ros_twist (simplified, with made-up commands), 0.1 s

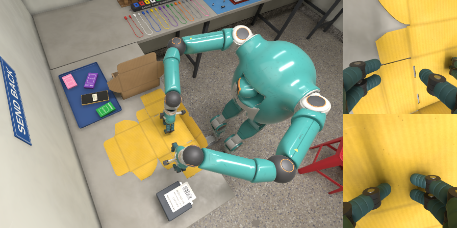R 560 -90 20, 13 3 -99, 20 98 6, 24, tips 0 -20 144, 12 22 146, -12 21 147. L 618 94 90, 5 -31 -95, -22 -93 29, 50, tips 0 34 146, 12 -33 147, -12 -33 147. Base. Camera 793 280 956, -28 -40 -88, -87 50 5

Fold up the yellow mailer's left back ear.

right_twist: {linear: {x: 0.000, y: 0.000, z: 0.000}, angular: {x: 0.00, y: 0.00, z: 0.00}}
right_gripper: {position: 0.040}
right_thumb: {thumb_x: 0.000, thumb_y: 0.000, thumb_z: 0.000}
right_index: {index_x: 0.000, index_y: 0.000, index_z: 0.000}
right_middle: {middle_x: 0.000, middle_y: 0.000, middle_z: 0.000}
left_twist: {linear: {x: 0.039, y: 0.010, z: -0.093}, angular: {x: -0.11, y: 0.33, z: 0.52}}
left_gripper: {position: 0.051}
left_thumb: {thumb_x: 0.000, thumb_y: 0.000, thumb_z: 0.000}
left_index: {index_x: 0.000, index_y: 0.000, index_z: 0.000}
left_middle: {middle_x: 0.000, middle_y: 0.000, middle_z: 0.000}
cmd_vel: {linear: {x: 0.000, y: 0.000}, angular: {z: 0.00}}
